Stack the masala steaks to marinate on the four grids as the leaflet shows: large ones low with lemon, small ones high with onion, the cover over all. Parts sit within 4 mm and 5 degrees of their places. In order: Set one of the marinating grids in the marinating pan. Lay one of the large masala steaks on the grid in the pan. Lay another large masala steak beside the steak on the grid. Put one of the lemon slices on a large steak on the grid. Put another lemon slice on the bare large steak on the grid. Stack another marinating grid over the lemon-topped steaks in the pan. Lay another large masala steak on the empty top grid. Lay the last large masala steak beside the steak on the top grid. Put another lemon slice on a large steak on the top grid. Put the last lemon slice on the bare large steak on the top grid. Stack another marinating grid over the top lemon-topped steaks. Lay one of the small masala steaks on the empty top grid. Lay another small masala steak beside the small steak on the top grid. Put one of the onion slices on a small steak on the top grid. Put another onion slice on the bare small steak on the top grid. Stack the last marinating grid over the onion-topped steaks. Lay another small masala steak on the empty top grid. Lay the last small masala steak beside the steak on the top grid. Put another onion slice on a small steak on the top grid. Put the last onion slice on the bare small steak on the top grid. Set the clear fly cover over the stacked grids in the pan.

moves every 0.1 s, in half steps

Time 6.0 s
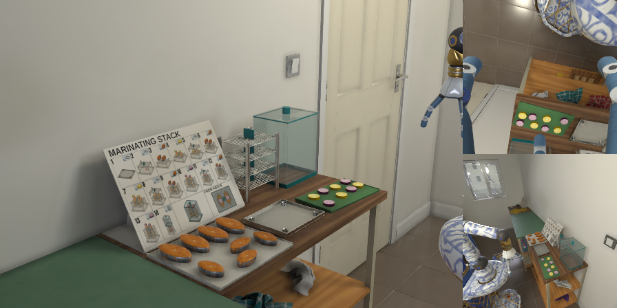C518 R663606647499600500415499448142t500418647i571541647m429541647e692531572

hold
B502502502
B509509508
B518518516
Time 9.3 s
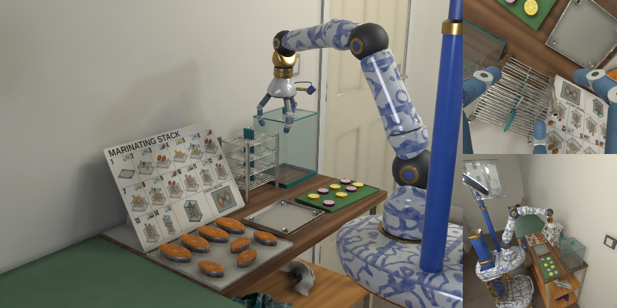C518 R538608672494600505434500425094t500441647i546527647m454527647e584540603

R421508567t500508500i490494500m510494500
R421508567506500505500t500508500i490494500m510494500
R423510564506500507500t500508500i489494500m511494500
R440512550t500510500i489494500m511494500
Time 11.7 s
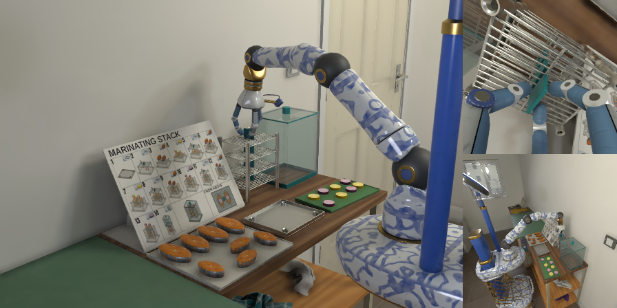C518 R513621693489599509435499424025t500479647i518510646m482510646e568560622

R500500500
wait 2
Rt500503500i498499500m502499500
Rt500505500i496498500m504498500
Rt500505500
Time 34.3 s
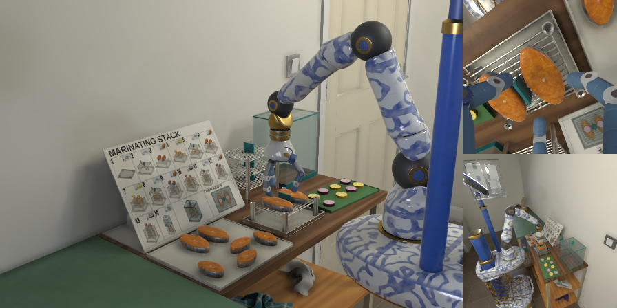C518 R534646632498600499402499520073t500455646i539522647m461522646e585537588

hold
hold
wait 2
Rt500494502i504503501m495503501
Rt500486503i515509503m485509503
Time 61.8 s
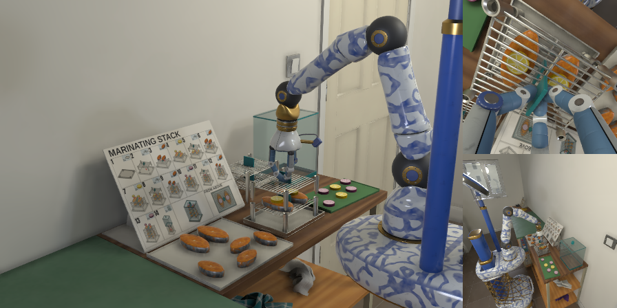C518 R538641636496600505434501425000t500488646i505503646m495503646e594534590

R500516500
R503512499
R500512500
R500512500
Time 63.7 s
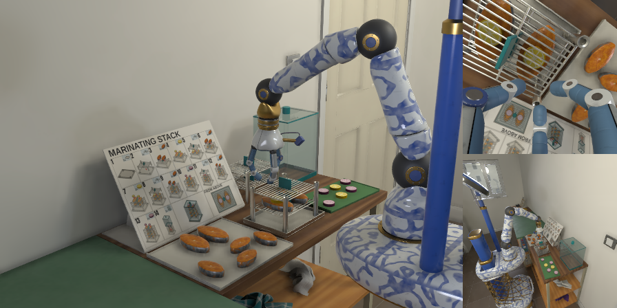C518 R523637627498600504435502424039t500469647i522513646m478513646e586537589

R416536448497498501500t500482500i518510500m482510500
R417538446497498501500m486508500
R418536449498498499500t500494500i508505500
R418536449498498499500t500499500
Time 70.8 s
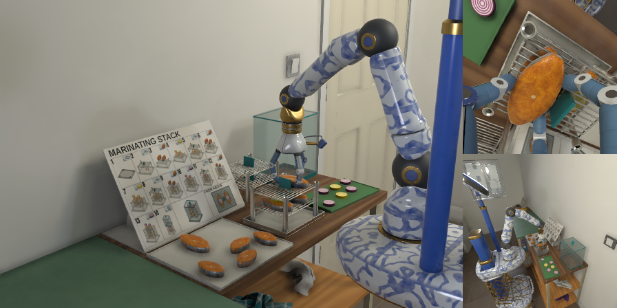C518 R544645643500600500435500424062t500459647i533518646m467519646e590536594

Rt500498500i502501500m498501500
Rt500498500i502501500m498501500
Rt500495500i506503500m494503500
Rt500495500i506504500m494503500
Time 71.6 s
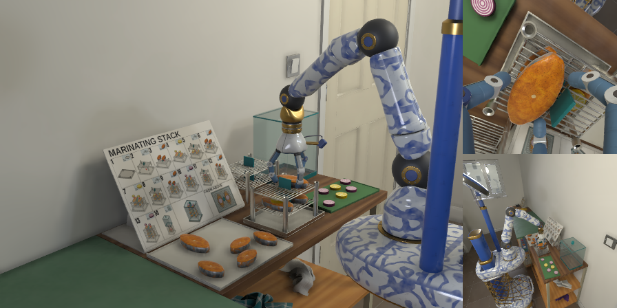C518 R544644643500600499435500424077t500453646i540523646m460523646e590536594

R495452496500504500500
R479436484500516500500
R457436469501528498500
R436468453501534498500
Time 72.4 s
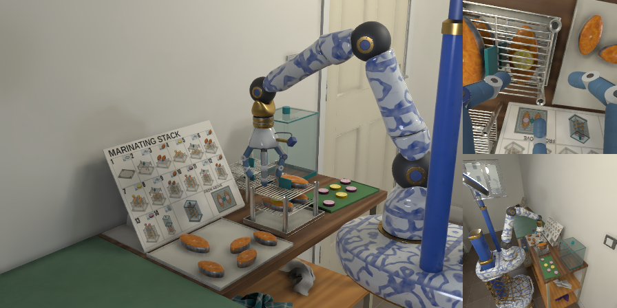C518 R521637626501600500410501457077t500453646i540523646m460523646e584537589

R419538441501536503500
R420538439499536502500
R419538441499536502500
R419538441501538503500
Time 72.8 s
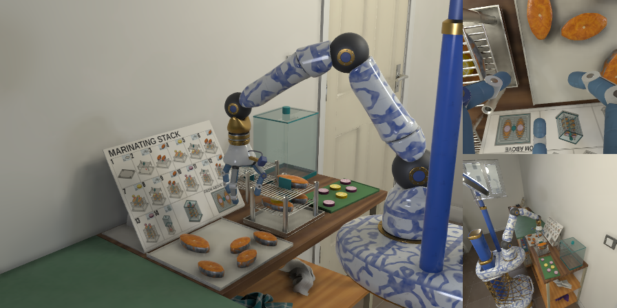C518 R503645613501600500402501483078t500453646i540523646m460523646e571544586

R421536442501536503500
R419536441501536503500
R419538441501536503500e437552465
R421538442499536502500
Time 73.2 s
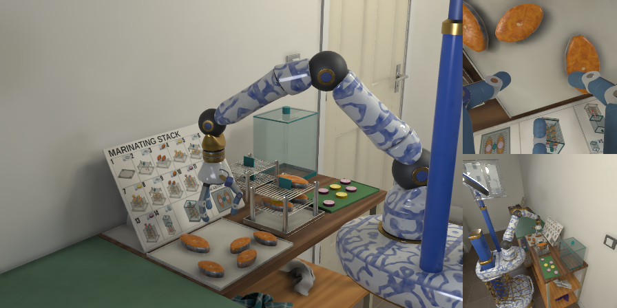C518 R486653601501600501400501510078t500453646i540523646m460523646e557553580

R426538446499534502500
R441538460501526503500
R461534474501516503500
R482520487
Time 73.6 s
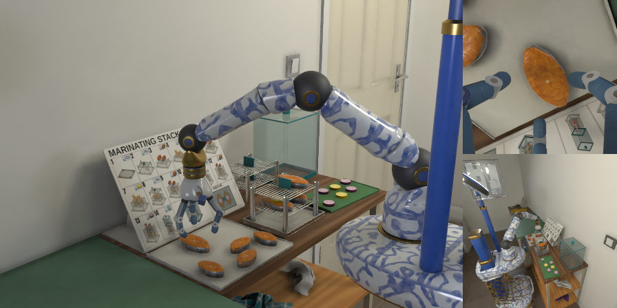C518 R475659593501600501403501525078t500453646i540523646m460523646e547564575

hold
hold
hold
hold
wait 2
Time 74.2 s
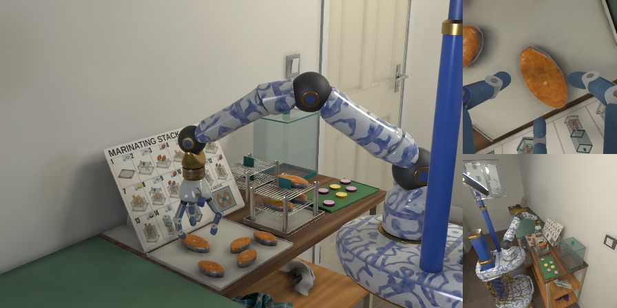C518 R475660593500600500403500526078t500453646i540523646m460523646e547565575

hold
hold
R500516500
R501532498
R501538498
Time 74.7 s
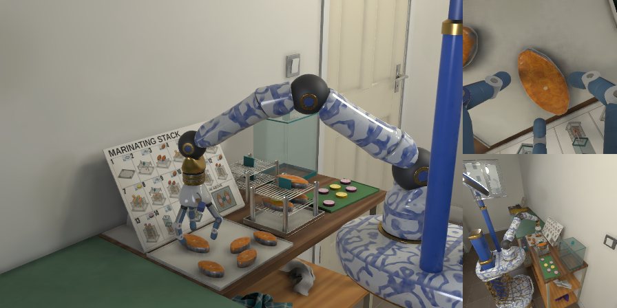C518 R475665593500600501403500526078t500453646i540523646m460523646e546566575

R501532498
R500520500
hold
hold
hold
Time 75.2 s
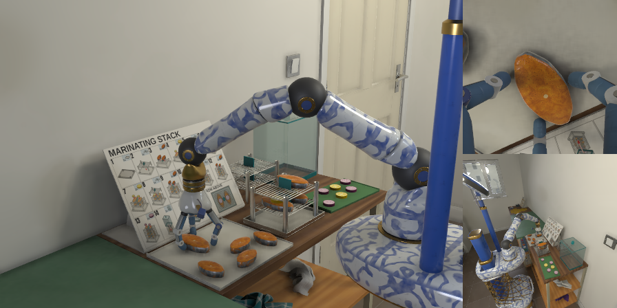C518 R474668593500600501403500526078t500453646i540523646m460523646e545568575

Rt500505500i496498500m504498500
hold
Ri496498500m504498500
Rt500504500i496498500m504498500
Rt500504500i500500501m504498500
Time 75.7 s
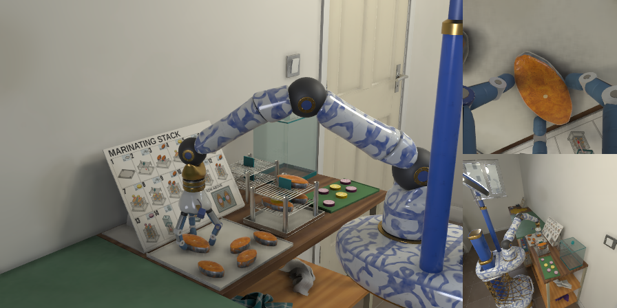C518 R474668592500600501403500526067t500459646i536521646m464521646e545568575

Rt500504500i501500500m504498500
Rt500504500m504498500
Rt500501500i497498499m501499500
Rt500503500i492496499m505497499
Rt500506499i488493498m508495498
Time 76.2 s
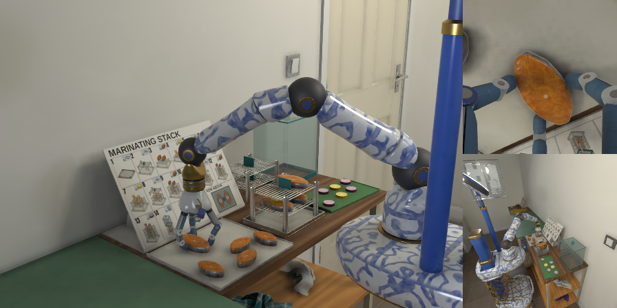C518 R474668593500600501403500526063t500461646i536521646m467519646e545568575

R502488501i490494498m508496498
R505470502t500507499i490494498m509496498
R517450510
R536436523500498500500
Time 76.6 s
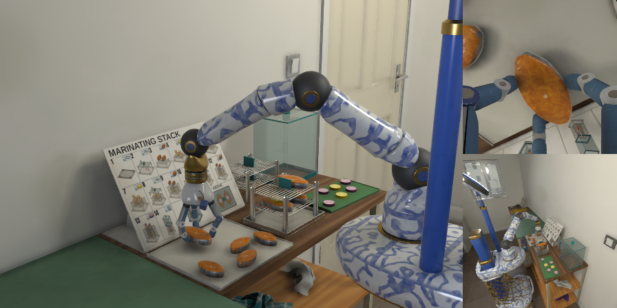C518 R476663593500600501403500526060t500463646i535520646m468517646e547565576

R550426536i490494498m508498499
R558422542498496499500
R563428544
R569436547501498498500
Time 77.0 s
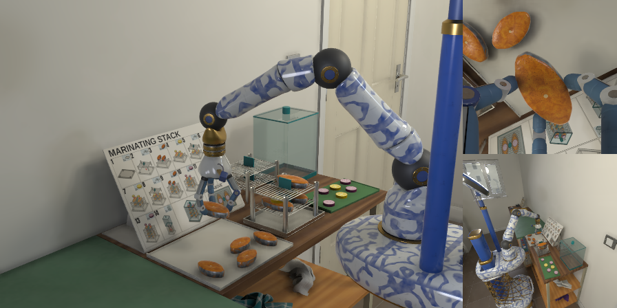C518 R490646603499600500403499524060t500463646i535520647m468517646e559552579

R575446552501498498500
R581458554
R585472559501498498500
R585486559501496498500e553470509
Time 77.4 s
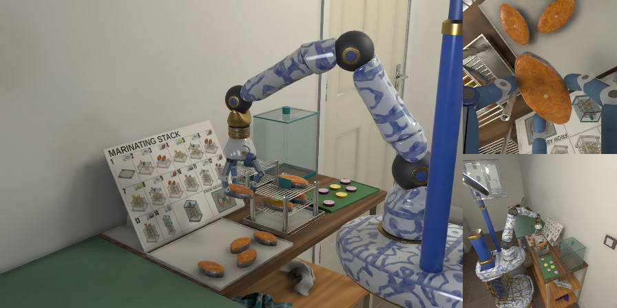C518 R505639612499600500403499523060t500463646i535520647m468517646e573542583

R589494560
R589498560
R589502560501498498500
R584504556
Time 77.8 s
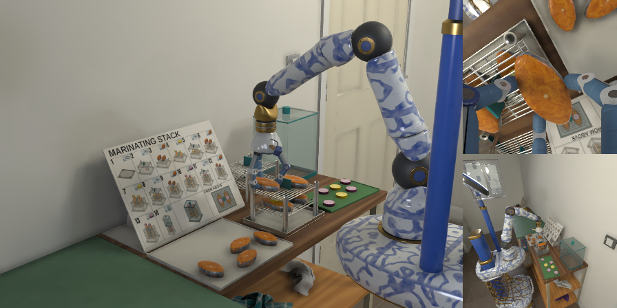C518 R526638626499600501402499520060t500463646i535520647m468517646e584537586

R567510546501498498500
R541520530
R520522514i490493498m508499498
R507512503
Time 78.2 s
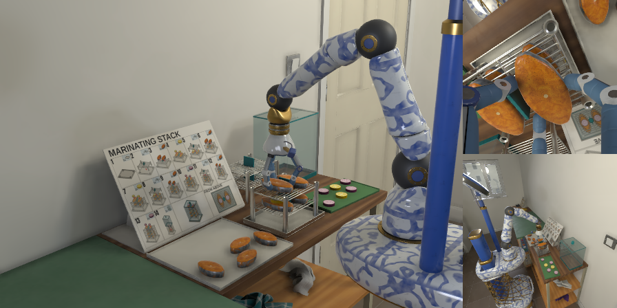C518 R534642632500600501402500520060t500463646i536520647m469518646e587536588

hold
hold
hold
hold
R500504500
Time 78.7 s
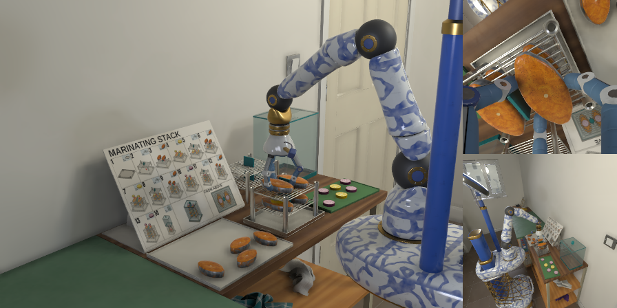C518 R534642632500600501402500520060t500463646i536520647m469518646e587536588

R498508499
R499510497
R501510498
hold
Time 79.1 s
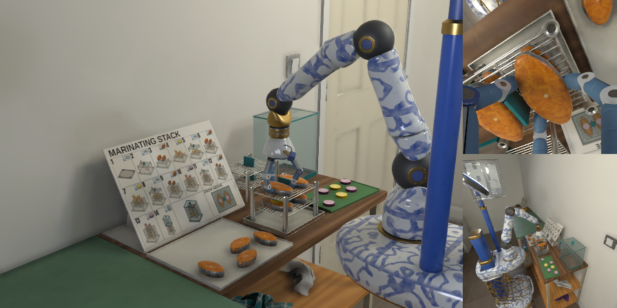C518 R534645631500600501402500520060t500463646i536520647m469518646e586537588

hold
R500500500
hold
hold
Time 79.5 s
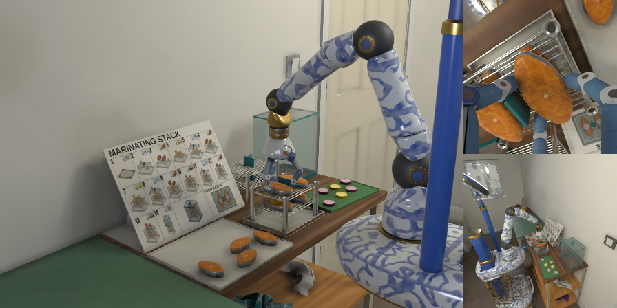C518 R534645632500600501402500520060t500463646i536520647m469518646e586537588

R500500500500502500500
Rt500503499i495497499m503499499
Rt500501500i499500500m500499500
Rt500499500i501501500m499501500
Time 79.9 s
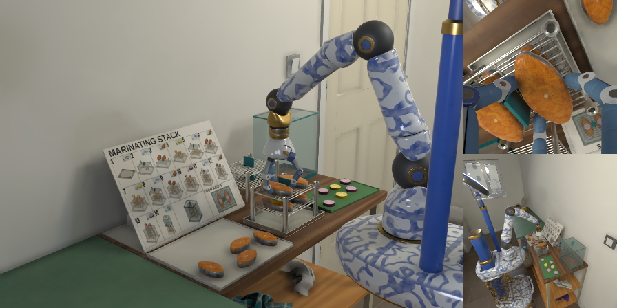C518 R534645632500600501402500521061t500463646i537521647m468518646e586537588

Rt500498500i501501500m499501500
Rt500497500i502501500m498502500
Rt500497500i502501500m498502500
Rt500495500i504502500m495504500
Ri502502500m495503500
Ri500501500
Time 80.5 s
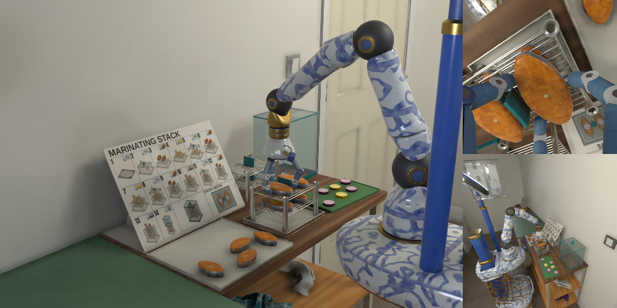C518 R534645632500600501402500521072t500457646i541523647m464521646e586537588

Ri498499500
R500488500
R500470500i498499500
R500456500
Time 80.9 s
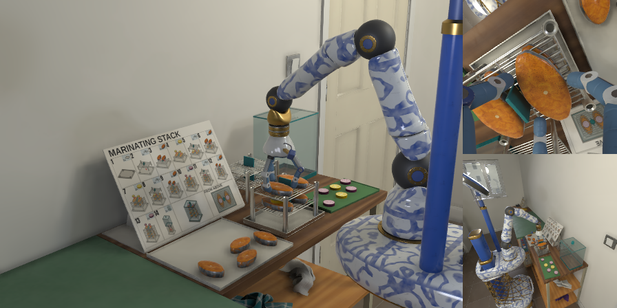C518 R534642631500600501402500521073t500456646i539522647m462522646e587536587

R499448502
R502456501
R500478500
hold
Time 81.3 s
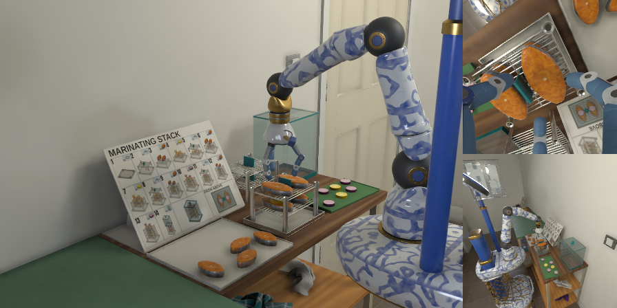C518 R534634631500600501402499521072t500456646i539522647m462522646e591535587

hold
hold
Rt500498501i501501500m498501501
Rt500488503i509505502m490505503
Rt500479503i521512502m479512503
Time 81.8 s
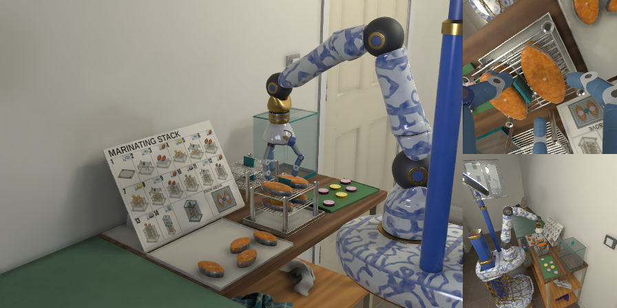C518 R534634632500600501402500521078t500453648i540523647m459524647e591535587

Rt500469500i528516500m472516500
Rt500473498i524514498m476514498
Rt500483497
Rt500492498
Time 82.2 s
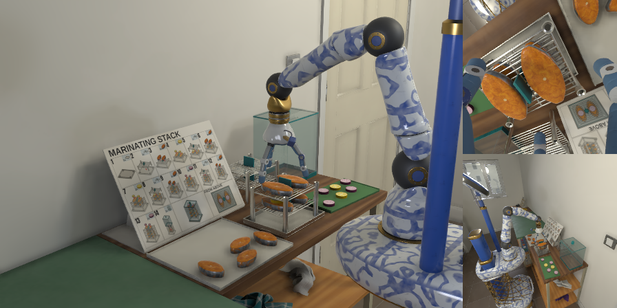C518 R534634632500600501402500521142t500420648i569540647m430540648e591535587

hold
hold
R516490518500496500500t500504500i499499500m502499500
R530482536500492500500t500512500i494497500m507496500
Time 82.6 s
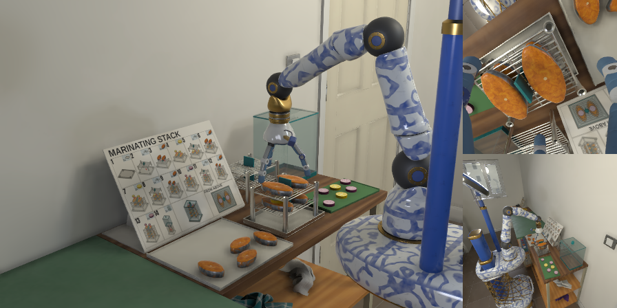C518 R535633633500600501402500520142t500418647i570540647m429541647e592535587

R541486550498492499500t500512500i490494500m510494500
R546496554498492499500t500510499i491495499m509495499
R549504557500490500500t500507500i491495499m508495499
R549506557500490500500t500506500i491495499m509495499
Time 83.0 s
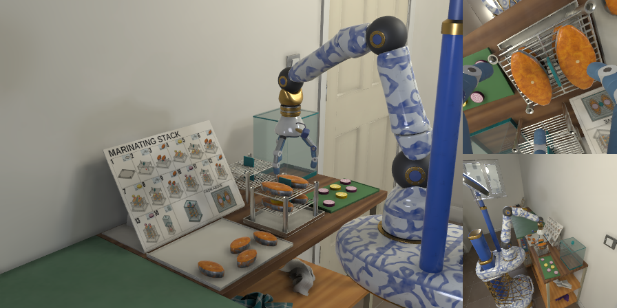C518 R544632644500600500401500513120t500432647i559534647m441534647e594534590

R547506557500492500500t500505500i490494500m510494500
R547508557500492500500t500505500i489494500m510494500
R548508555501492498500t500506500i489494500m511494500
R549508557501490498500t500507500i489494500m510494500
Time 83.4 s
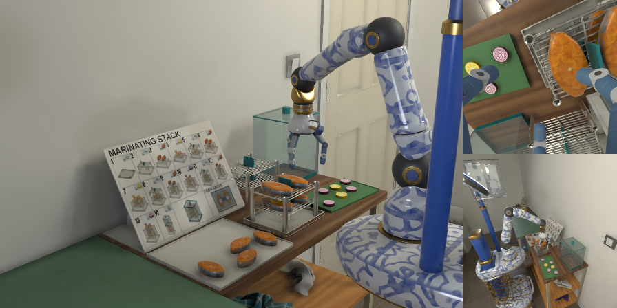C518 R553633654499600500400499507101t500438647i548528646m451528647e593535594

R547508557502490501500t500508500i489494498m510494499
R548508555502492501500t500508500i490494494m510494495
R548506555501492498500t500509500i490494490m510494491e487510525
R547506557501492498500t500509500i489494488m511494487e485512528
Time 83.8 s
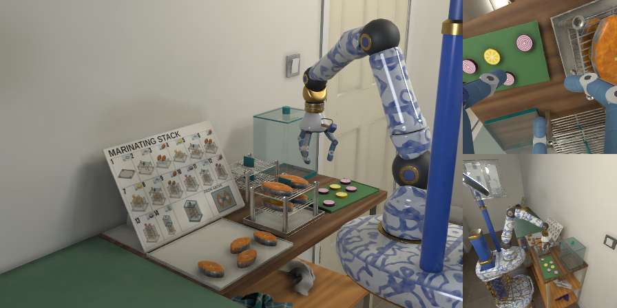C518 R564635666499600500400499500074t500447647i535521643m463521644e591537599

R547508557500492500500t500510496i496498494m506497492e489512533
R549508556500492500500t500511491i497498495m504498494
R548508555500490500500t500512488i499499498m502499498
R546510554502490501500t500511492i499499499
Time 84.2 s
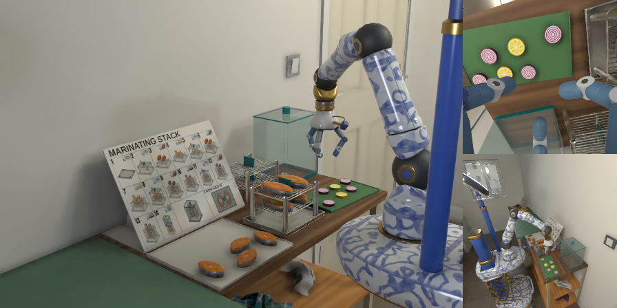C518 R575637679500600499400500493051t500463639i527516633m472516633e590540607

R546518554502492501500t500506500i495497498m505497498
R545526551501492498500t500499501i499499500m501499500
R538538546501492498500t500500497
R533550539500492500500t500501497i501500500m499500500
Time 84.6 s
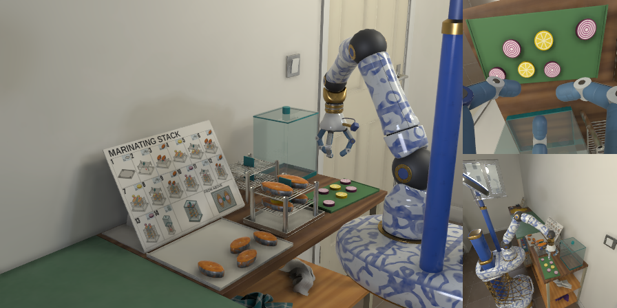C518 R585642690500600499401500486045t500467636i525514632m475514632e589545617

R526558530502490501500i497498498m503498498
R519566522502490501500t500501499i500501500m500501500
R510570511502492501500t500501498i501501500
R505572504502492501500e486528531
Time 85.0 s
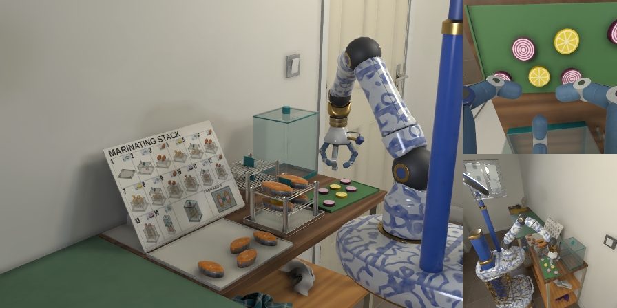C518 R589656695500600499402500480043t500469634i525515632m475515632e588551626

R502566501500494500500i502501501m498501501
R500556500501494498500
R500534500m499500500
R501512498502500501500
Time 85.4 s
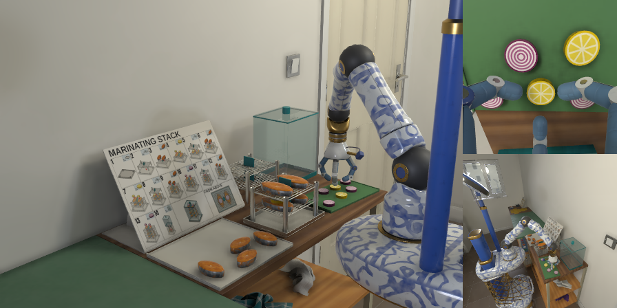C518 R589668696501600499403500475045t500469632i526515633m474516633e586556631

hold
R500498500
R498500499
R498510499
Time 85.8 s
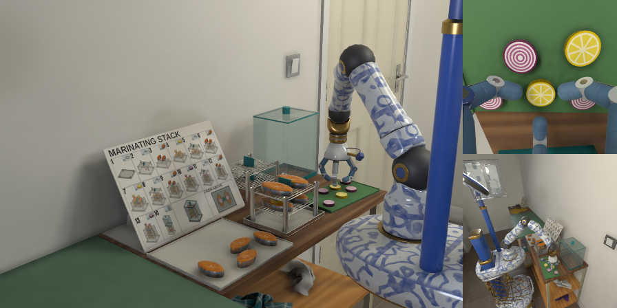C518 R589668695500600500403500476045t500470632i527515633m474515632e586556631

R498522499
R500526500
R500522500
R500512500
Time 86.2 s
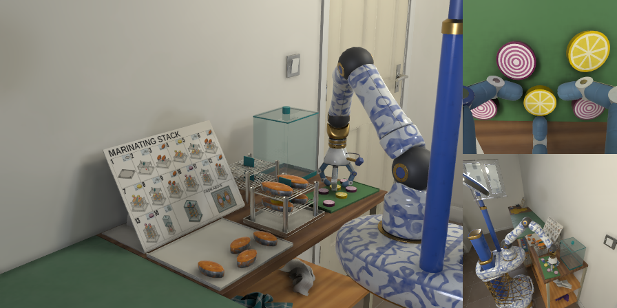C518 R589673695500600500403500476045t500470632i527515633m474515632e585558633

R500504500
hold
hold
Rt500503500i496497500m504498500
hold
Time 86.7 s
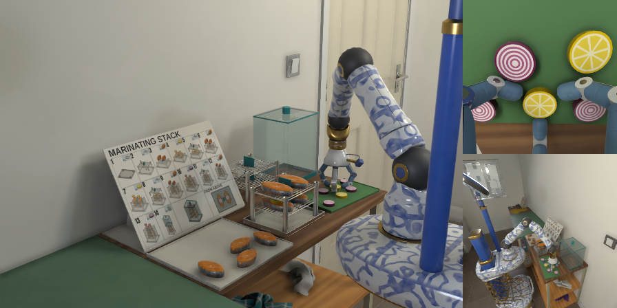C518 R589673695500600500403500476042t500471632i525515633m475515632e585558633

Rt500504500i496497500m504498500
Rt500505500i495498500m504498500
Ri495498500m504497500
Rt500501500i498499500m501499500
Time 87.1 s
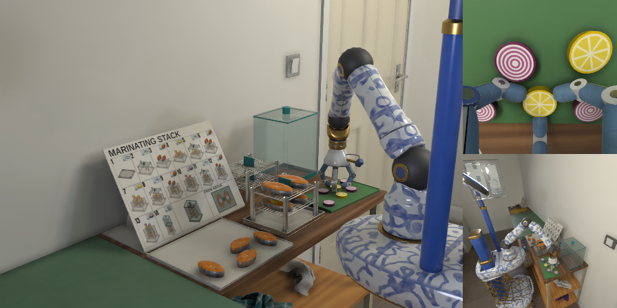C518 R589673695500600500403500476035t500475633i522513633m478513633e585558633

Rt500500499i497498498m502498498
Rt500501498i496497497m504498497
Ri496498497
Rt500503499i496498498m505498499
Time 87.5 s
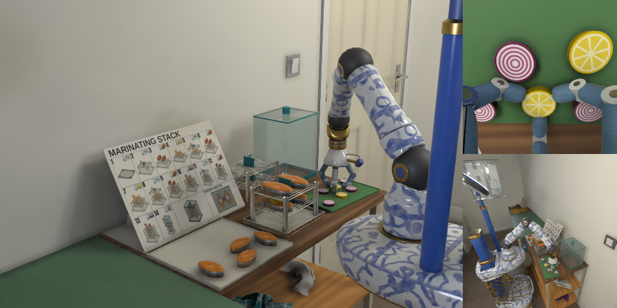C518 R589673695500600500403500476034t500474632i521512632m478512632e585558633

R498490499t500502500i497499499m503499500
R497474497
R489456486500502500500
R473442468500504500500t500502499
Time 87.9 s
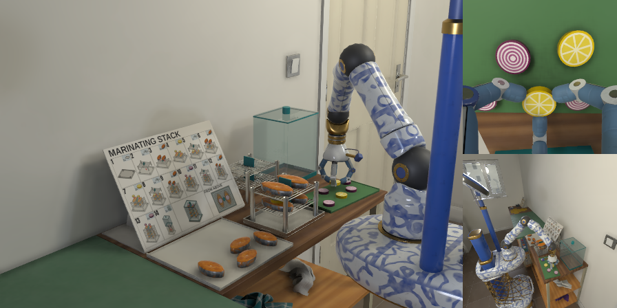C518 R587667693500600500403500477034t500474632i521512632m478512633e586555630

R459432450500508500500
R450426440500510500500i497498499m504498498
R445426433498510499500t500503499
R441430431498510499500
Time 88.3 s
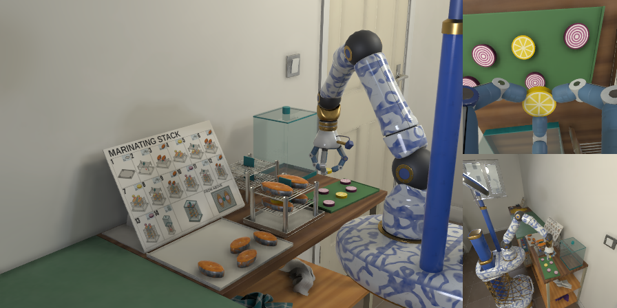C518 R576651680500600501401500484033t500475632i521512633m479512632e586545615

R438438428498510499500i496497498m504498498
R436448424498510499500
R433458421498510499500
R432466418498510499500
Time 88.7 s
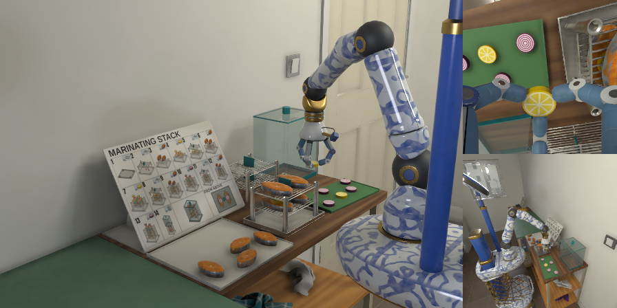C518 R562641664500600501400500491033t500475632i521511633m479512632e589538601

R430474417498510499500
R429480415500510500500e505490456
R428486412500510500500
R426486411497510501500
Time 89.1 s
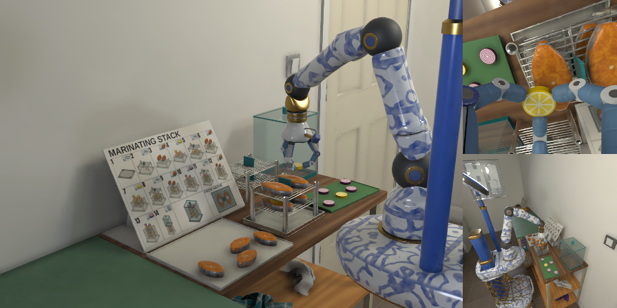C518 R549637648500600501400500498033t500475632i521511633m479512632e591535591

R428490417497510501500
R433498421499510502500
R446514436500506500500
R467532461498504499500
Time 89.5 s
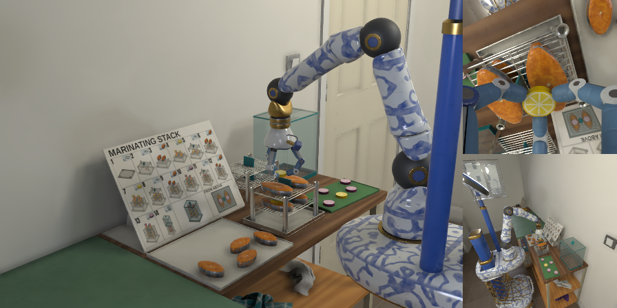C518 R534638631501600501400501505033t500475632i521511633m479512632e589535587

R485532484t500502499i496498498m503498498
hold
R500502500i497499499
R502500501499500502500m503499499
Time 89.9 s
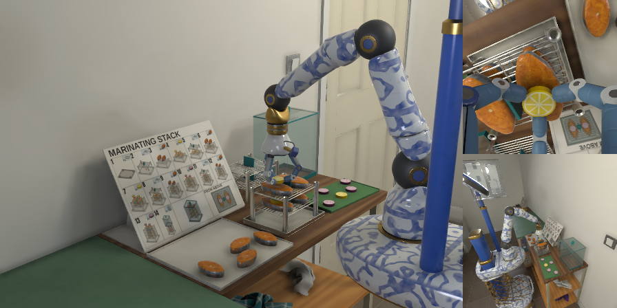C518 R533641630500600500400500506033t500475632i521512633m479512632e586536587

hold
hold
R498508499
R497516501
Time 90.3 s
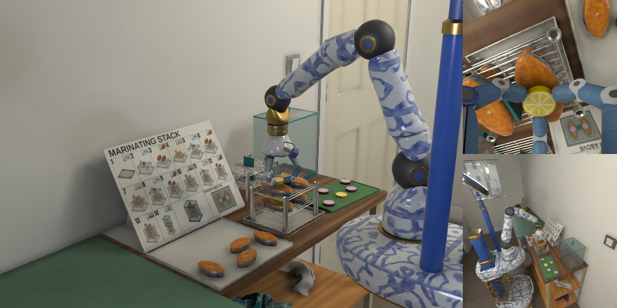C518 R532643630500600500400500506033t500475632i521512633m479512632e586536587

R497516501
R500512500
R500506500
R500502500
